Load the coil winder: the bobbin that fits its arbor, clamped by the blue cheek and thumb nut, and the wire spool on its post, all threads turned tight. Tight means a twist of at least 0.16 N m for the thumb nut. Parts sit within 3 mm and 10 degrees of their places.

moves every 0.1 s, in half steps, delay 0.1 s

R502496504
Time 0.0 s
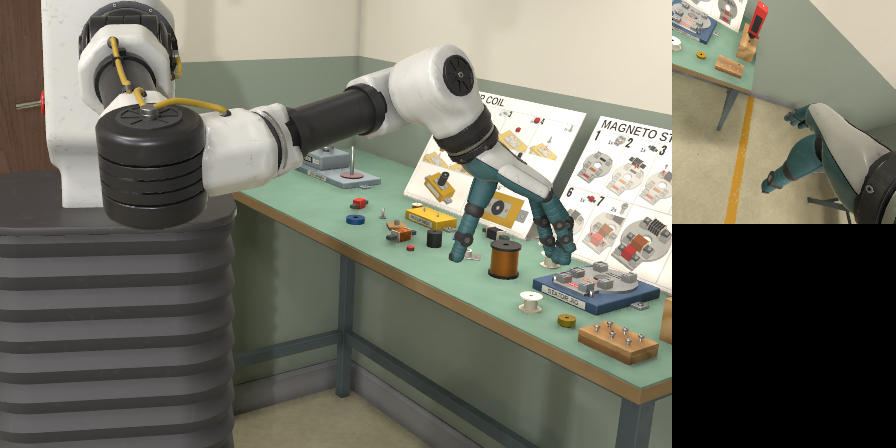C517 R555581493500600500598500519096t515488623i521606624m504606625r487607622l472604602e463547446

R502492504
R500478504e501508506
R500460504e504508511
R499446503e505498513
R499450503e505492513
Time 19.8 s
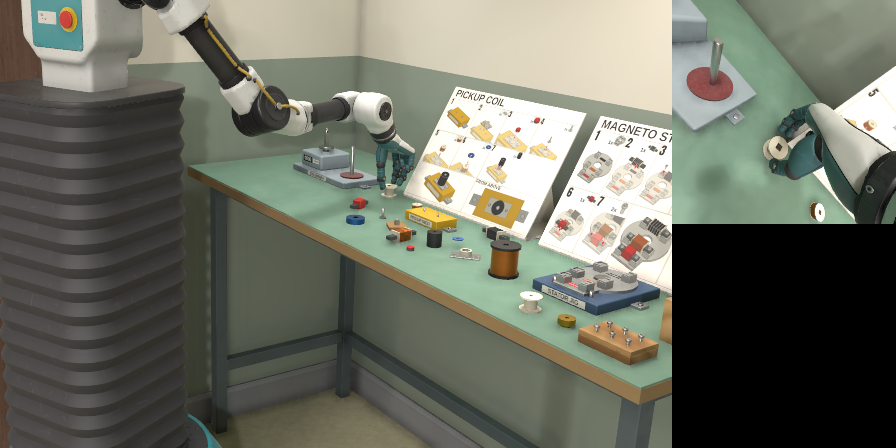C517 R539635785500600500562500579041t515519625i524575625m506575625r490540566l479539560e463580714

R497502499t500505499i500495500m500495500
Rt500505499i500496500m500495500
Rt500505500i500495500m500495500
Rt500501500i499500500m500499500
Rt500505499i499498500m500498499r500501499l500500499
Rt501510497i499497499m500496498r500500497l500500497
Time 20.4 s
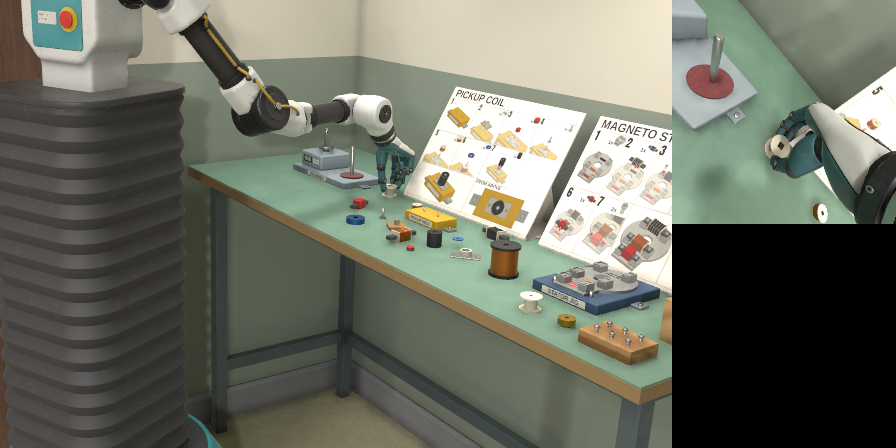C517 R539636785500600500562500579033t515522625i524570625m506570626r490540566l479539560e463580714

Rt501510498i500496499l501500497
Rt500510498i500494499m500494498r500500497
R496492500r500500497l501501498
R495474503r500500497l500500498
R491454509t501510498r500500497l500500498
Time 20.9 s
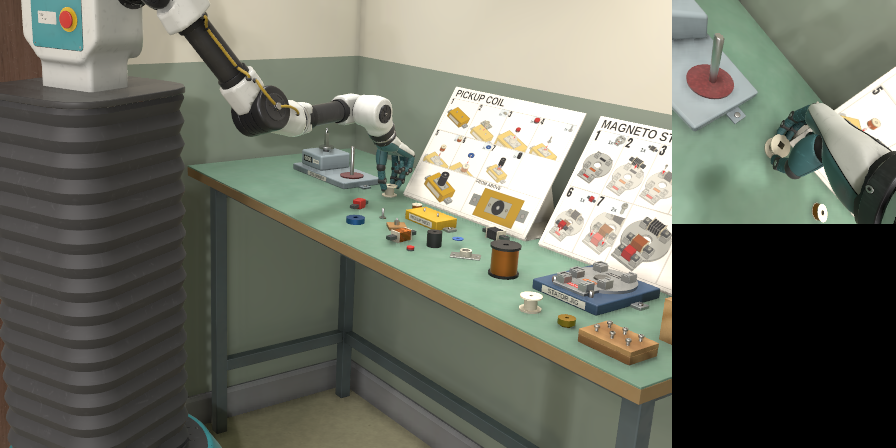C517 R538635785500600500562500579031t515523624i524570625m506570625r490540562l479540556e463581714

R481438528500504500500r500500497l500500498
R467430548500508500500
R453424569500510500500r500501498l500501498
R446418580500510500500
R443416584500510500500
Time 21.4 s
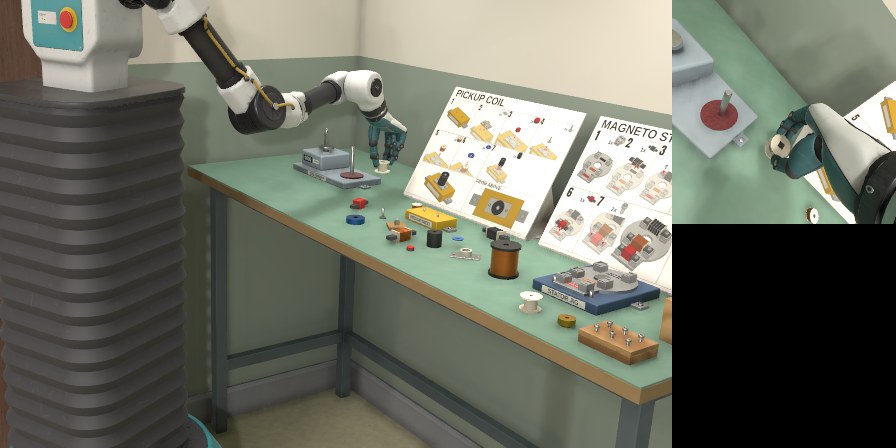C517 R531618797500600501566500575031t515523624i524570625m506570625r490540558l479540553e458580724

R447420582500512500500r499501499l500501499
R451426573500510500500
R457436563500508500500
R469454544500506500500r500501499
R479470528500504500500
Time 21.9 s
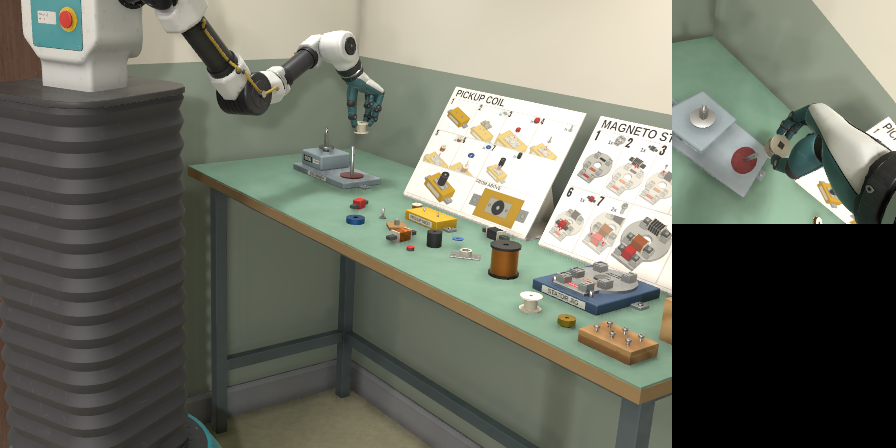C517 R518599817500600501573499569031t515523624i524570625m506570625r490541557l478541551e450573742

R487482514
R494490506
R496494502
hold
hold
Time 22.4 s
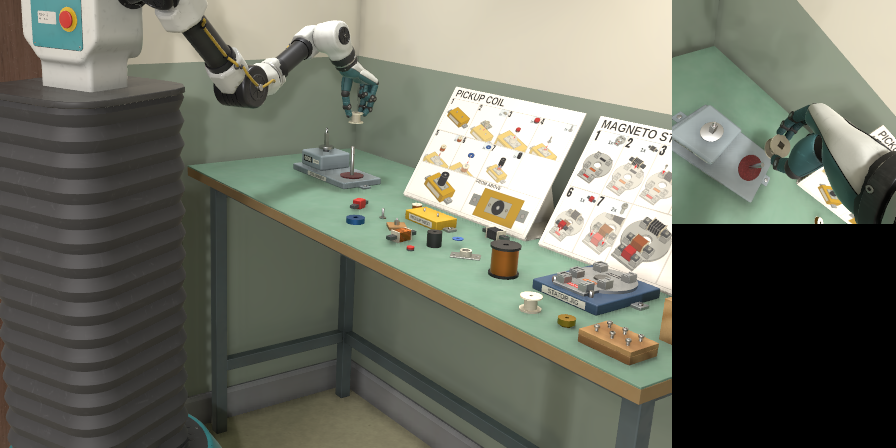C517 R517597820500600501574500568031t515523624i524570625m506570625r490542556l478541551e450572745

hold
B501504503
B504516511
B508528520
R487494509 B510534524
B509529520
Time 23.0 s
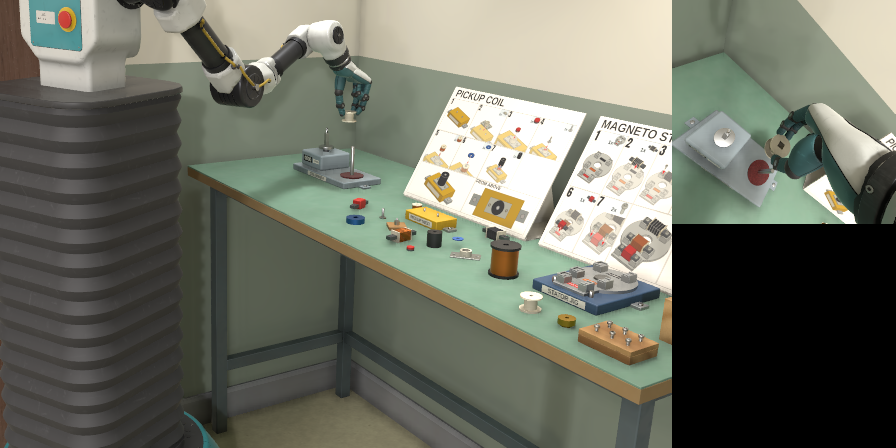C517 R506597831499600501571499571031t515523624i524570625m506570625r490542556l478541551e440572756

R500498500499502498500 B505515511
hold
hold
hold
R494496501
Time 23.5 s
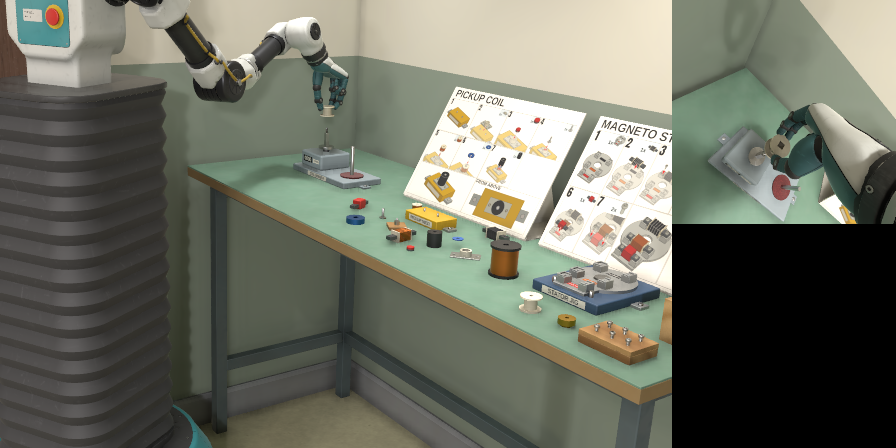C517 R499597839500600501569499572031t515523624i524570625m506570625r490542556l478541551e437572759

hold
hold
hold
hold
hold
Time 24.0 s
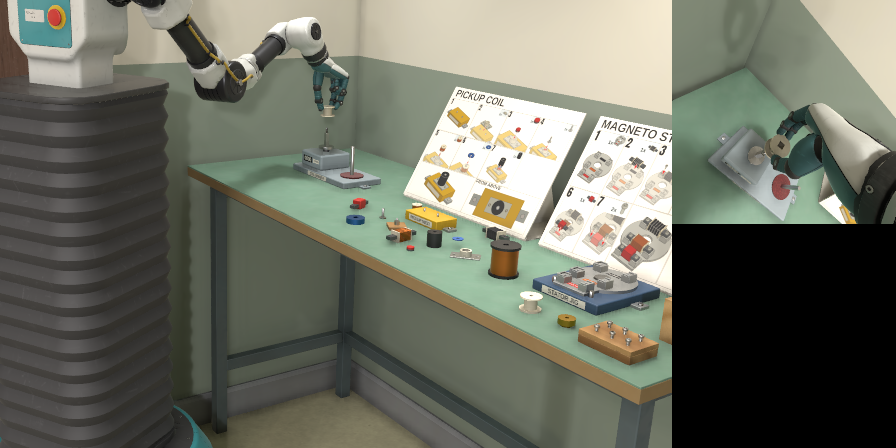C517 R498597840500600501569499572031t515523624i524570625m506570625r490542556l478541551e437572760

R498508496503502501500
R495520498506504503500
R493524499
R495518498
R495508498
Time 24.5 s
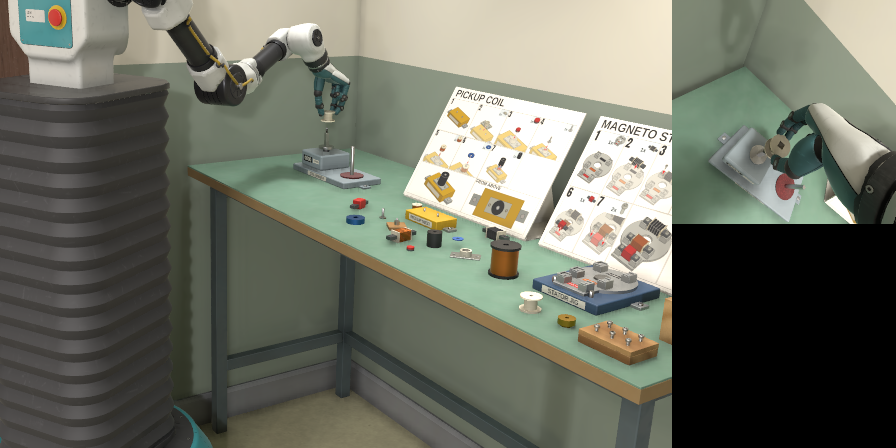C517 R498601840499600503571499571031t515523624i524570625m506570625r490542556l478541551e436574758

R496502497
R499500498
hold
R497496499t502510498m500495499r500501499
hold
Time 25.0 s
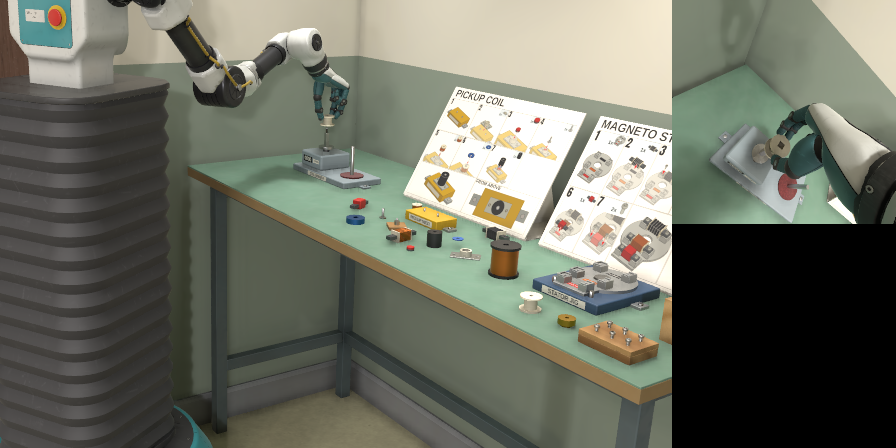C517 R498603839499600503571499571031t515523624i524570625m506570625r490542556l478541551e436574758

hold
hold
R496500500
R495506503
R496512500
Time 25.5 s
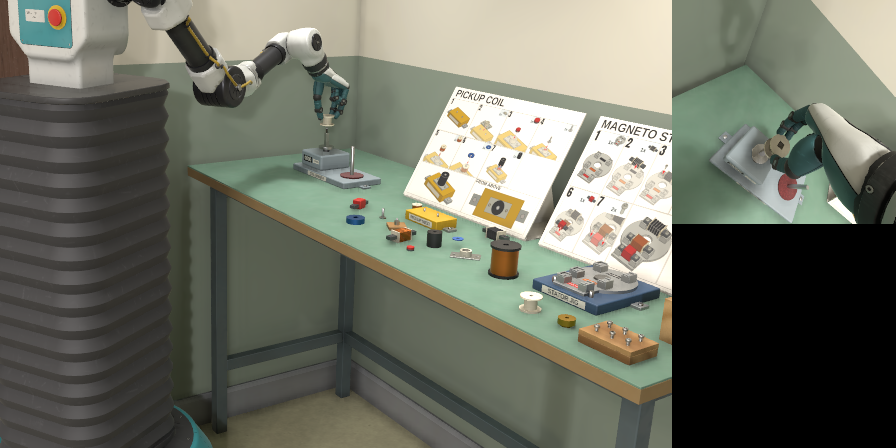C517 R498603840499600503571498571031t516523624i524570625m507570625r490543556l478541551e436574758

R496516500
R497518499
R497514499502500499500
R496510497
R497506499
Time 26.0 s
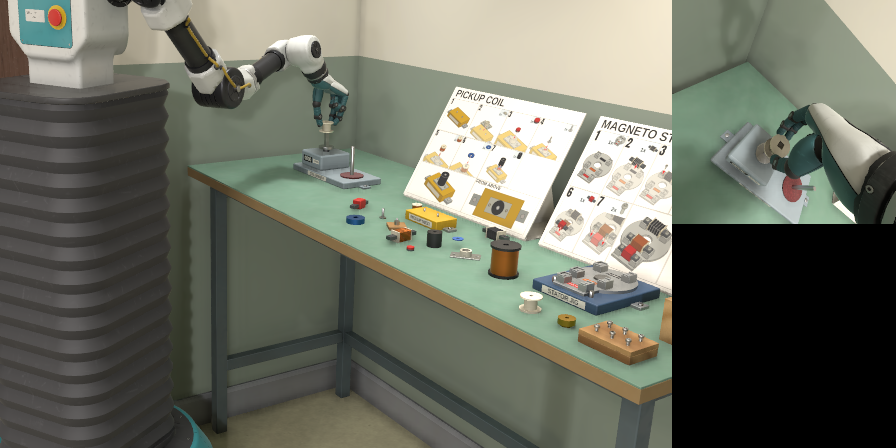C517 R498608840499600504571498571031t516523624i524570625m507570625r490543556l478541551e435575757

R497500499
R497498499t500510498
hold
hold
hold
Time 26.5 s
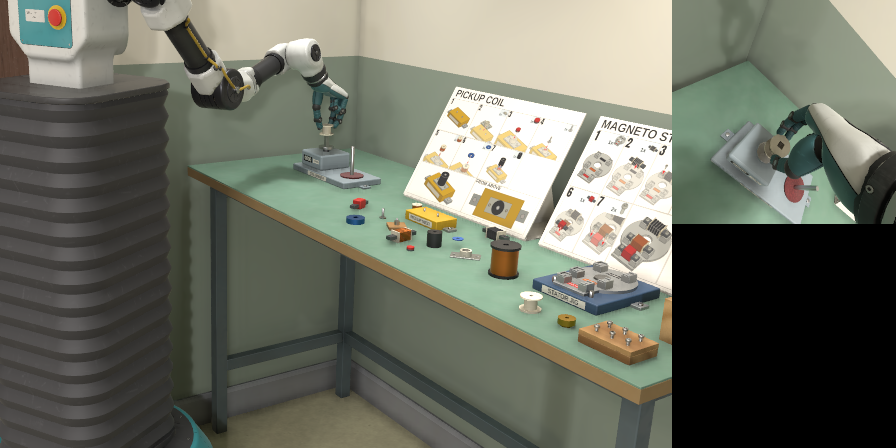C517 R498609840499600504571498571031t516523624i524570625m507570625r490543556l478541551e435575757

R497510499
R497524499
R497528499
R497524499
R497518499
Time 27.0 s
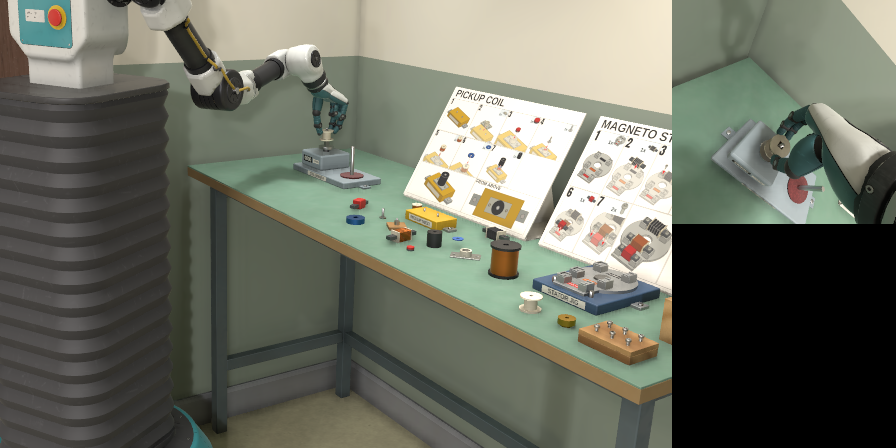C517 R498614840499600504571498571031t516523624i524569625m507570625r490543556l478541551e435576756

R496512497
hold
R497498499
hold
hold
Rt500505499i499497499m500498499
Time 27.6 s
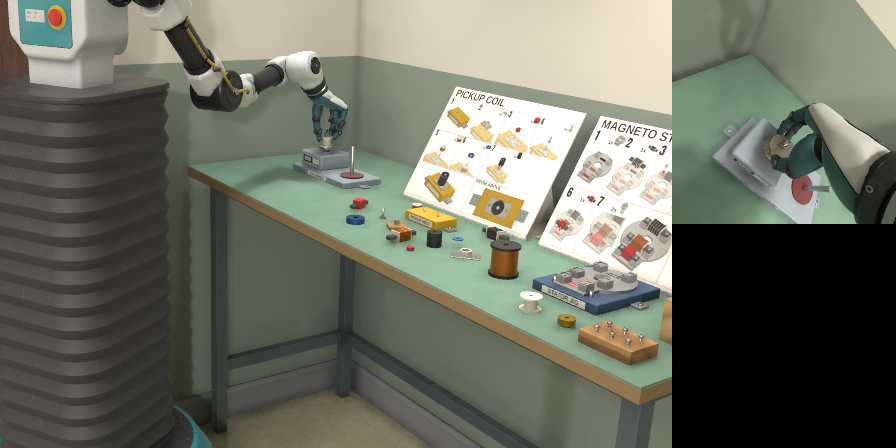C517 R498617840499600504571498571031t515523624i524569625m507570625r490543556l478541551e434576756

R497490499t500499500i500499500m500499500
R496472497t500498500i500502500m500502500
R499454494500498500500t500496500i500504500m500504500
R502438474500486500500t500490500i500512500m500511500r500499502l500499502
R505434451500474500500t500488500i500514500m500514500r500497503l500499504
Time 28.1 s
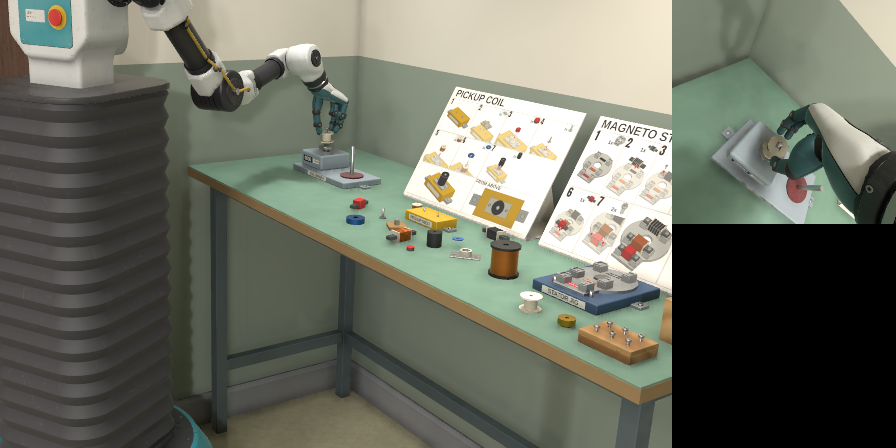C517 R498609838499600504568498574042t515518624i524575626m507575626r490542556l478541552e436577754

R511454424500462500500i500510500m500510500r500498506l500499503
R514476405499450498500r500499504l501499505
R515490398499444498500
R515492398500444500500r500500502l501499504
R514492397500444500500r500500502l500500502
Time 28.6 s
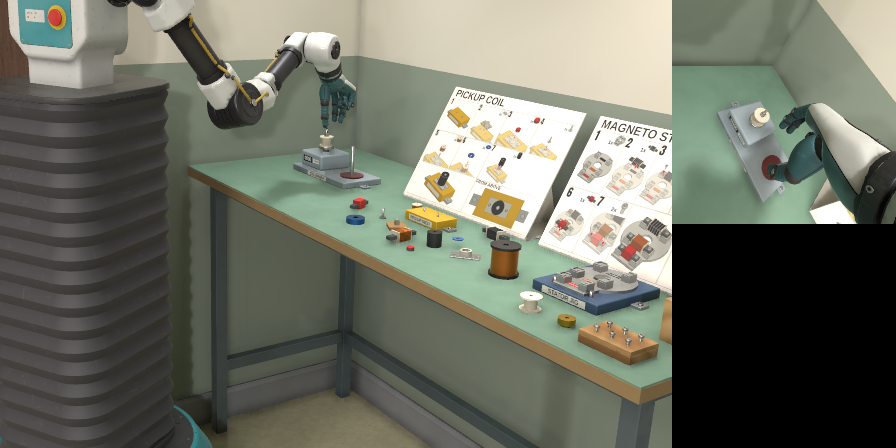C517 R502603814499600503530497595061t515509624i524585626m507585626r490540562l479539558e452582728

R512492397498444501500r500500502
R512496397498444501500r500500502l500500501
R514500397500444500500r500500502
R514502397500444500500r500500502
R515506398500444500500
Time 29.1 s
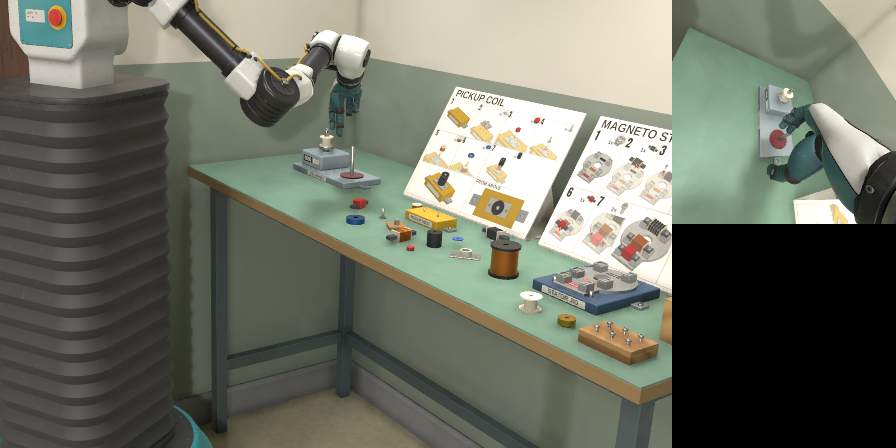C517 R506603786499600502478498597061t515509624i524585626m507585626r490540565l478539560e472566695

R515510398500444500500
R515512398500446500500
R517516397498446501500
R518520399498444501500
R517524397500444500500
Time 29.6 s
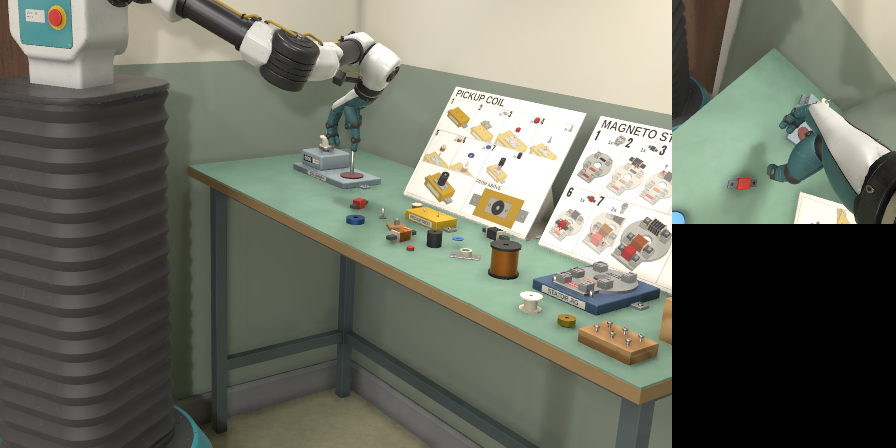C517 R510608759499600501432499574061t515509624i524585626m507585626r490540566l479539560e480548682

R515526398500444500500
R514528397499444498500
R514526397497446499500
R513524406497452499500
R510520422499458498500
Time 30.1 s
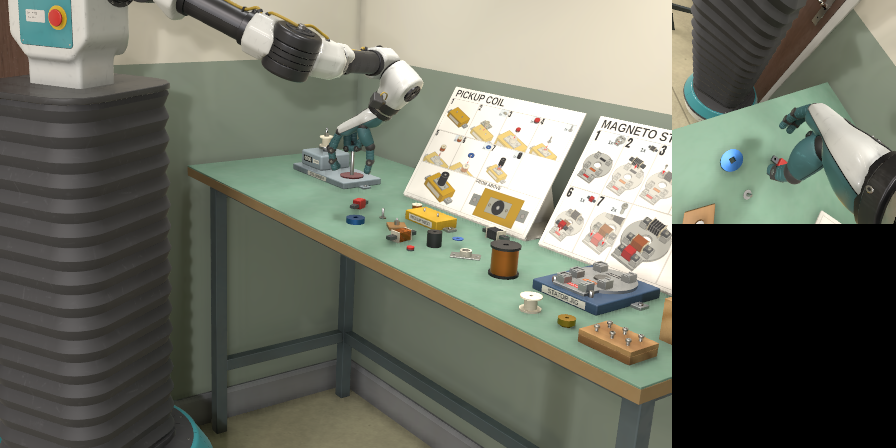C517 R514616733500600501405500533061t515509624i524585626m507585626r490540566l479539560e480545679

R506514444497470499500
R503506464498482501500
R499502482500490500500
R500500491499494498500
hold
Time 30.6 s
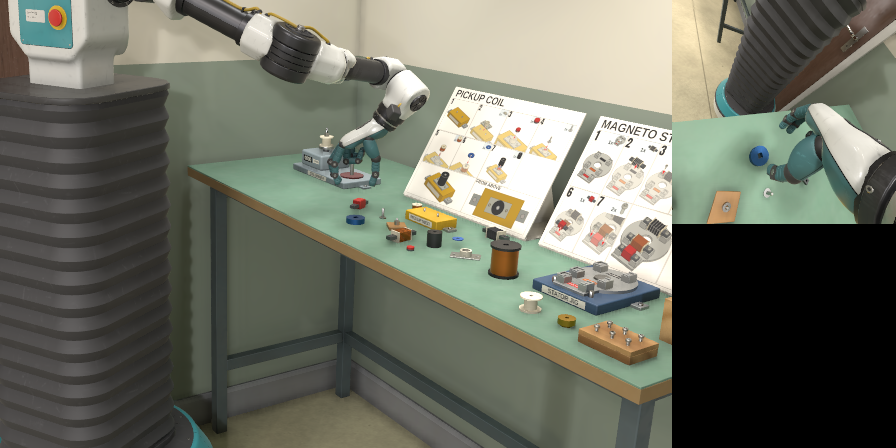C517 R516618723500600501401500516061t515509624i524585626m507585626r490540566l479539560e480545679

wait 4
R496496502
hold
hold
hold
R501514502
R502534504
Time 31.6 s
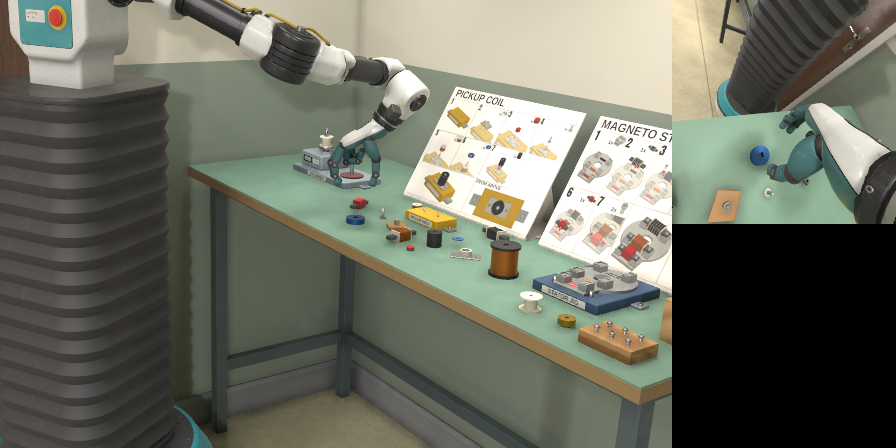C517 R516619724500600500401500516061t515509624i524585626m507585626r490540566l479539560e479548680

R502550504500498500500
R502556504
R499546503
R496528502
R496514500
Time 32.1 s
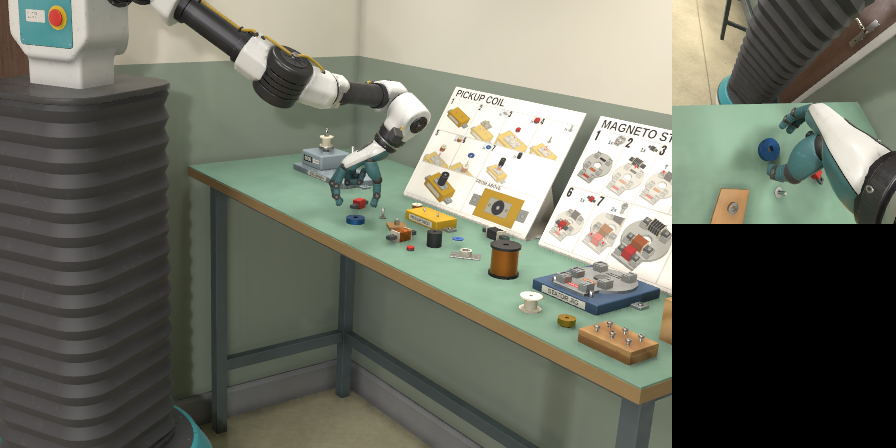C517 R517632724500600501401500515061t515509624i524585626m507585626r490540566l479539560e475560689

R496506500
R497500499
hold
hold
hold
R496502500498498501500t500506500i500495500m500495500
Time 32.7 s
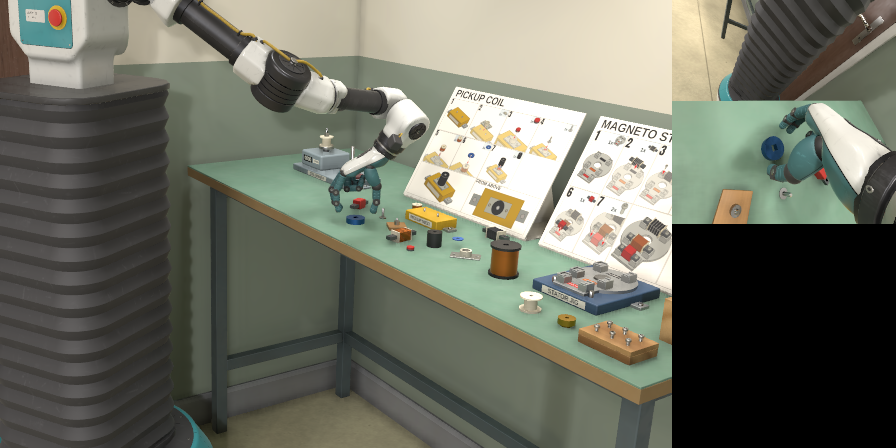C517 R517634724500600500401500515061t515509624i524585626m507585626r490540566l479539560e475561690

R496510500
R496516500i500495500m500495500
R496518500t500504500i500495500m500495500
R496514500t500504500i500495500m500494500
R496508500i500494500m500494500
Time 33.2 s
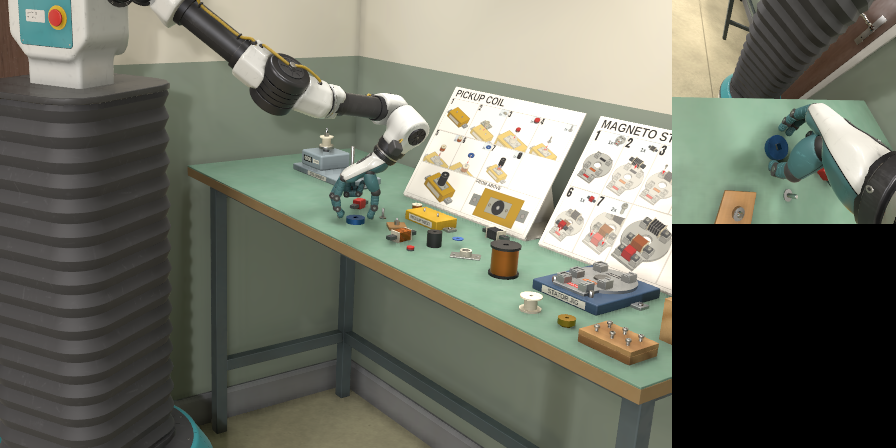C517 R516638724499600500401499514047t515515624i524578626m507578626r490540566l479539560e474564694

Rt500504500i500494500m500494500
R497498499i500494500m500494500
Rt500504500i500494500m500494500
Rt500501500i499499499m500499499
Rt500506499i499498499m500498499r500500499l500500499
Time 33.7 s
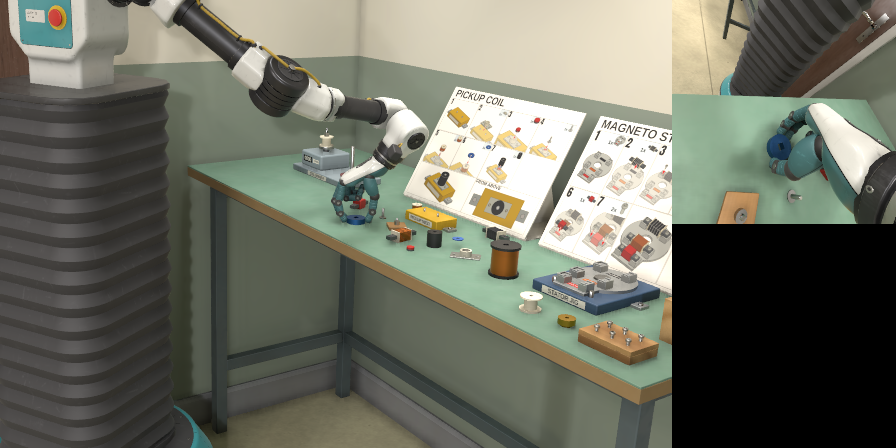C517 R517639724500600500401500514038t515518624i524571625m507571626r490540566l478539560e474564695

Rt500511498i499496499m500496498r500500497l501500497
hold
Ri500494499m500494498r500500497l501501497
R495492503t501510499r500500497l501500497
R494476506499502498500r500500497l500500498
R495458512499506498500m499495499r500500497l500500498
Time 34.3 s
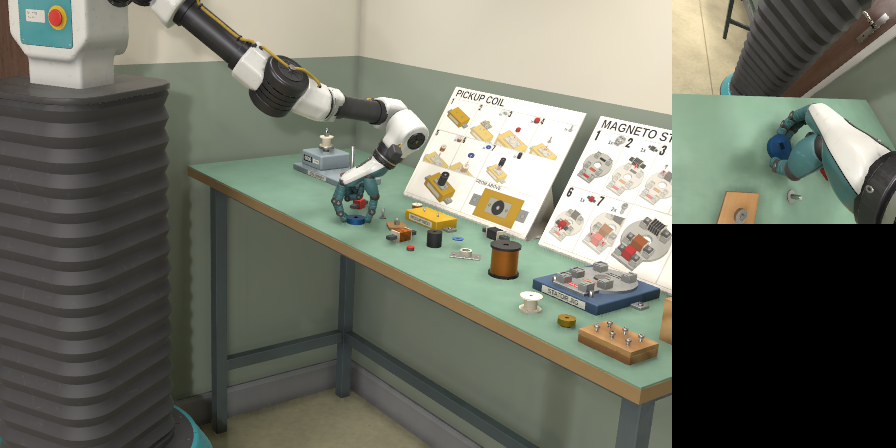C517 R516639725500600500401500514036t515519624i524570625m507570625r490540561l479540555e474563693

R491454534500514500500
R487462560501522502500i499495499r500501497l500501498
R483466585500532500500
R481468602500540500500
R479468612500542500500r499501499l500501498
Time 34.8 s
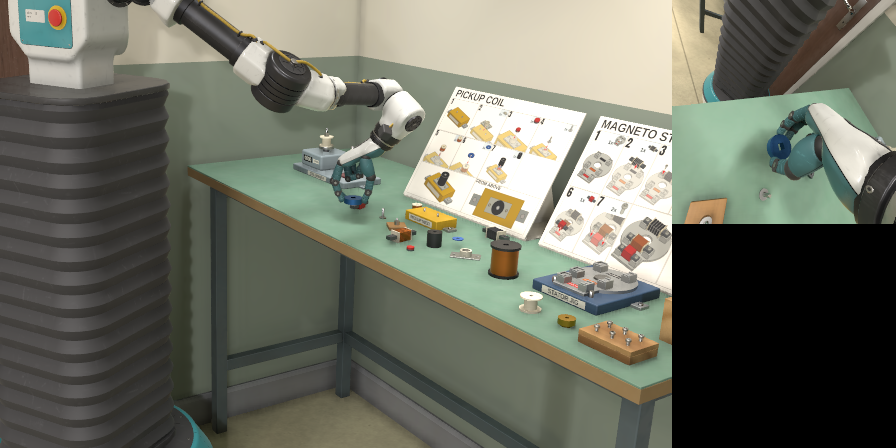C517 R514629739500600499406500534036t515520624i524570625m506570625r490541558l479540553e475562693

R478466614502544499500
R478466617502546499500
R477466615500546500500t500510498r500501499
R478466617500544500500
R478466617502544499500
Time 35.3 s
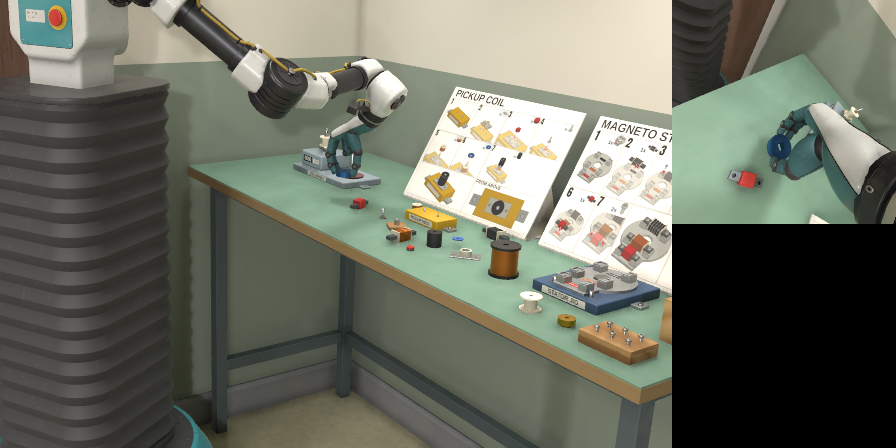C517 R509621771500600499428500569035t515520624i524570625m506570625r490542556l478541551e471568704

R478466617502546499500
R478466617502546499500
R478466617501546497500
R477466615499546498500
R478466617500546500500
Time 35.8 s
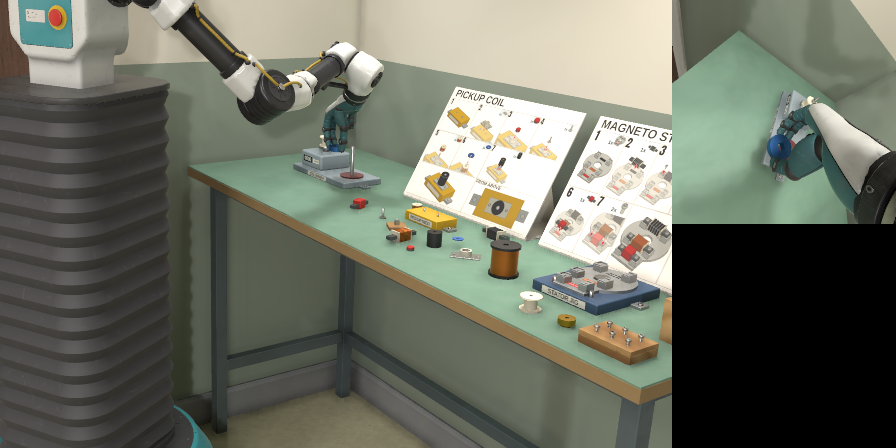C517 R503613803499600500463500593035t515520624i524570625m506570625r490542556l478541551e462575726

R478466614501544497500
R478468610501542497500
R480470600499540498500
R483476582499534498500
R486482562501524497500
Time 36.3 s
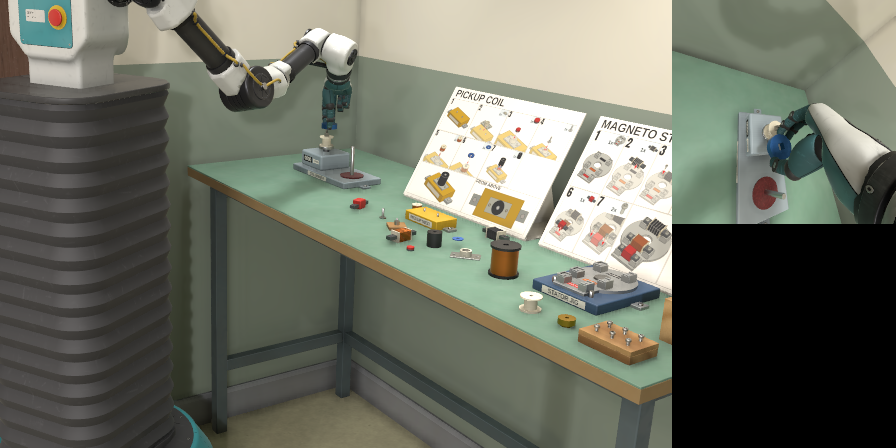C517 R498605833499600500501500600035t515520624i524570625m506570625r490542556l478541551e449571751

R491498537501516497500
R493510517499508498500
R496512505
R497506504500502500500
R498502501502502499500
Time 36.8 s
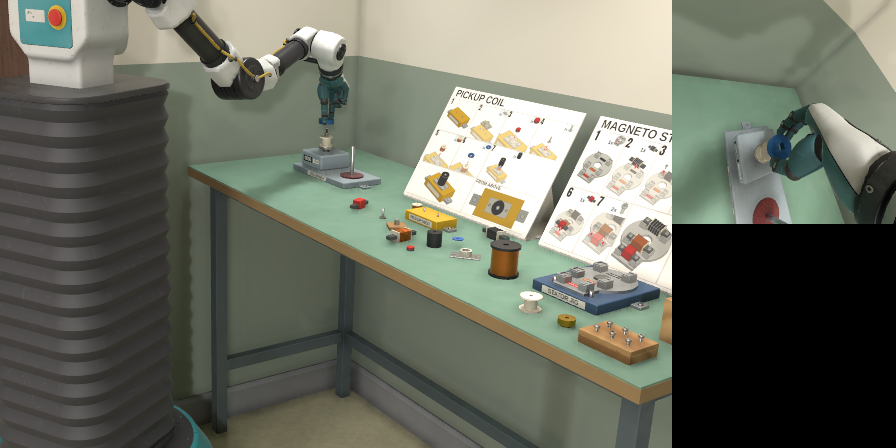C517 R497606840499600499512501599035t515520624i524570625m506570625r490542556l478541551e446569756

hold
hold
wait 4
R496496497
hold
hold
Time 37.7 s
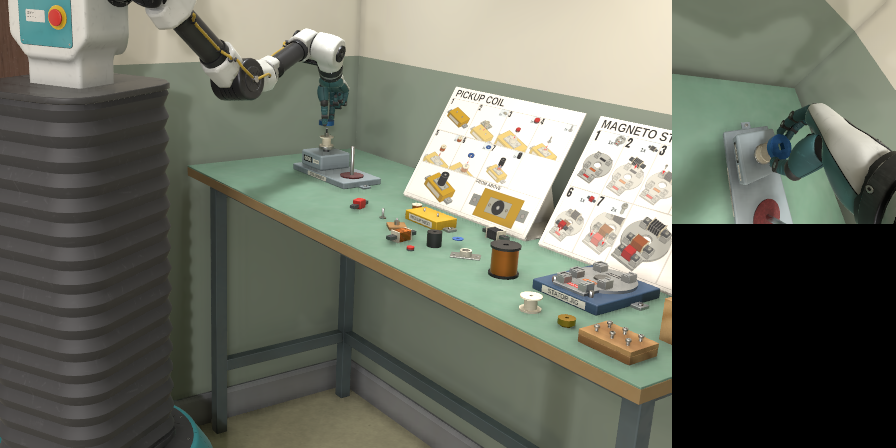C517 R497606840500600500512500599035t515520624i524570625m506570625r490542556l478541551e446570756

hold
R498500496500496500500
R500500496500494500500
R498500496
R499498498500498500500
hold
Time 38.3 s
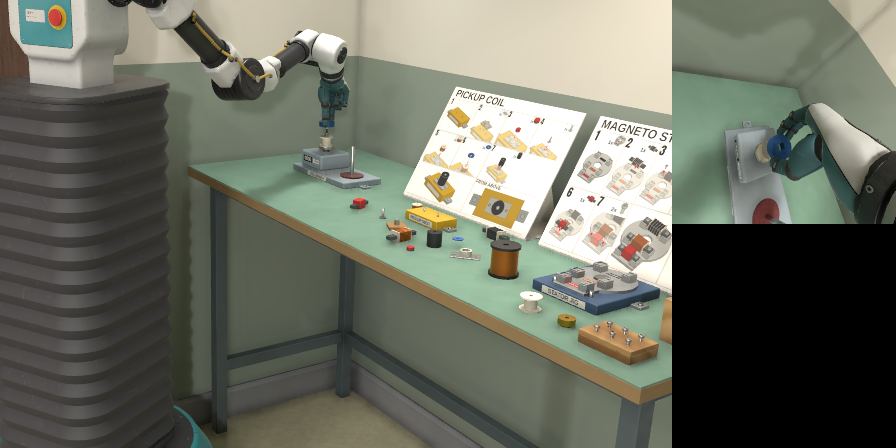C517 R497607840499600500509500600035t515520624i524570625m506570625r490542556l478541551e447570756

hold
hold
R497498499502500499500
R498504501
R498510501
R497510499
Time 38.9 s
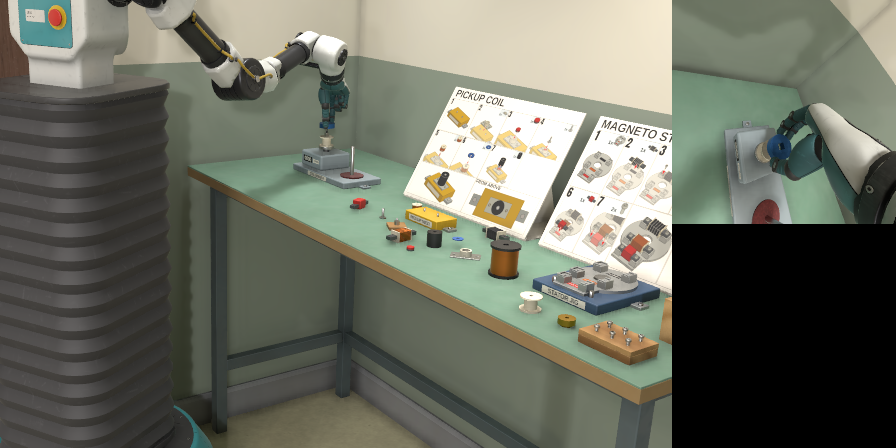C517 R498609840500600501509499600035t515520624i524570625m506570625r490542556l478541551e447570755

R497512499
R497514499
R496514500
R495512498
R496508497t499510498i499495499m501495499r500501500
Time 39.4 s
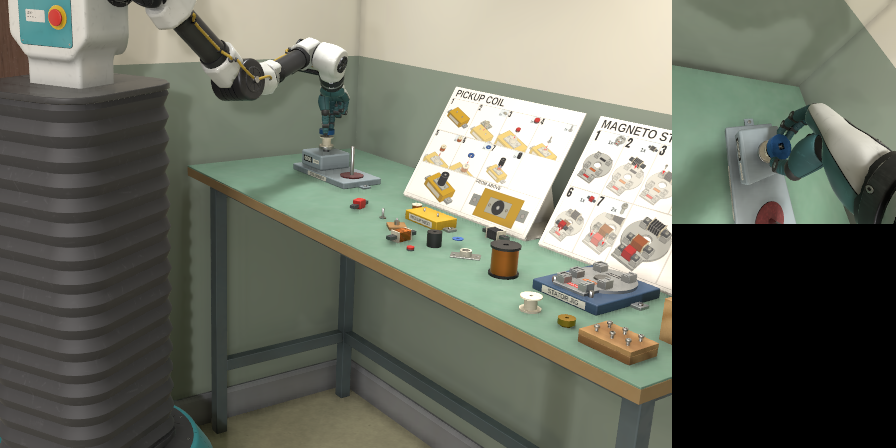C517 R498613840500600501509499600036t515520624i524570625m506570625r490542556l478541551e446570755

R497502499
hold
R497496499
hold
hold
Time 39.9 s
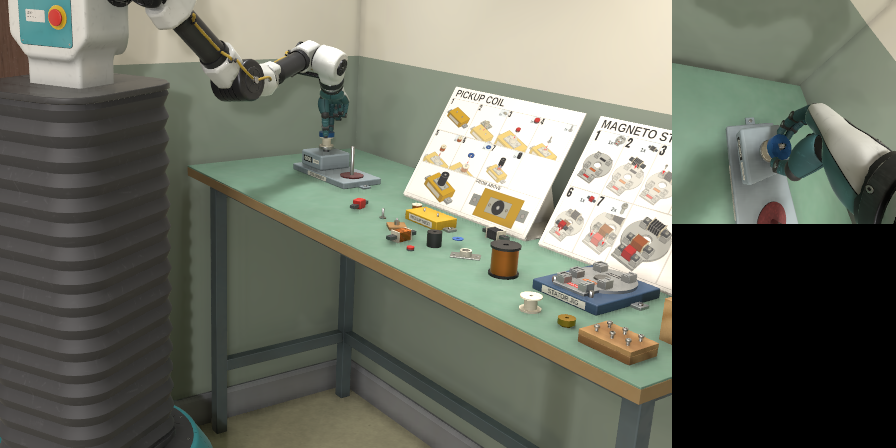C517 R498614840500600501509499600036t514520624i524570625m507571626r490543556l478541551e446570755

Rt500505499i499497499m500497499
R499490498t501500500i500499500m500499500
R501472493t500498500i500502500m500502500
R505456484t500496500i500505500m500505500
R516456462t500493500i500510500m500511500r500499502l500499501
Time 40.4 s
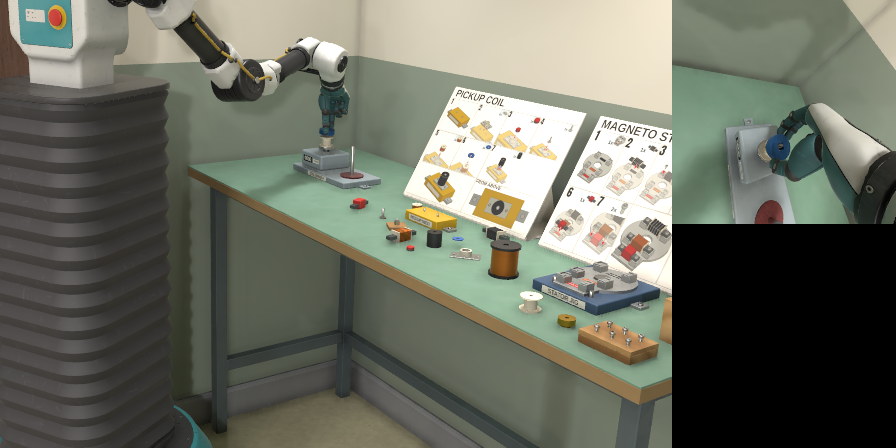C517 R498609839500600501509499600040t515517624i524572625m507573626r490543556l478541551e447571754

R527462437500502500500t500496500m500508500r500498504l501497503
R540470412i500505500r500499503l501498505
R550478395500502500500r500499506
R554492386498504501500
R555506383r500499505l500500502
